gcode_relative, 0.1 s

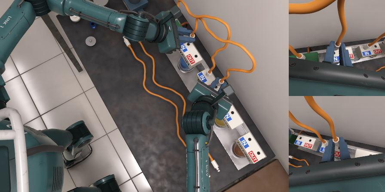R 635 -44 230, 71 34 -61, 43 -90 0, 13. L 638 130 232, 75 -26 -61, -34 -94 -3, 13. Base. Camera 320 -148 1140, 11 20 -97, 87 -50 0

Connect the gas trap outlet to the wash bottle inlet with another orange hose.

T1 G91 G1 X0.3 Y0.3 Z-5.2 A0.0 B0.0 C0.0 S0.2
T2 G91 G1 X-1.0 Y-0.2 Z-5.3 A0.0 B0.0 C0.0 S0.2
